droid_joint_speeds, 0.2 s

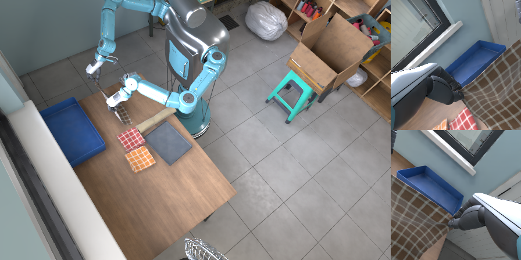R joints 122 27 -123 93 69 -50 82, 629 -126 205, 5 8 -100, 100 -4 5, 0, tips 17 43 125, 16 54 126, 4 46 123. L joints 93 27 -81 87 52 -71 62, 639 95 205, 4 -8 -100, -100 4 -5, 0, tips 15 -38 125, 23 -49 125, 5 -46 125. Torso joints 256. Base. Camera 932 908 1505, -39 -31 -87, -78 61 13

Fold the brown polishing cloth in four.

[-0.22, -0.15, 0.04, -0.50, 0.11, 0.15, -0.31, 1.00, 0.000, 0.000, 0.000, 0.000, 0.000, 0.000, 0.000, 0.000, 0.000, -0.06, -0.21, 0.01, -0.51, 0.01, 0.22, -0.25, 1.00, 0.000, 0.000, 0.000, 0.000, 0.000, 0.000, 0.000, 0.000, 0.000, 0.000, 0.000, 0.000, 0.00]
